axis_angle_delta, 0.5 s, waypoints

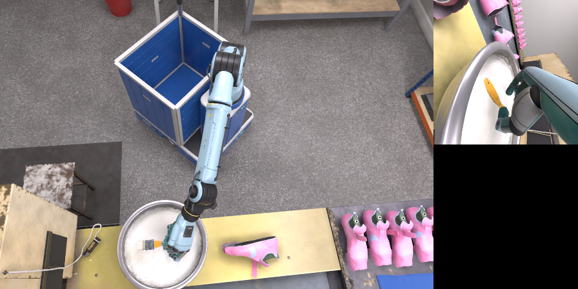R 589 -798 81, -44 -47 -77, 71 -70 2, 20, tips 20 29 128, 20 80 129, 8 52 78, -12 50 68, -26 49 62. Camera 748 -811 1225, -22 34 -91, 77 64 5

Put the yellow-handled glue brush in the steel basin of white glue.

position: 0.2 5.2 9.6; rotation: -0.91 -0.41 0.02 5.6; gripper: 4.5; thumb: -0.2 -1.7 1.8; index: -0.3 1.8 1.7; middle: 0.0 0.0 1.1; ring: 0.0 -0.3 0.8; little: 0.1 -0.1 0.7
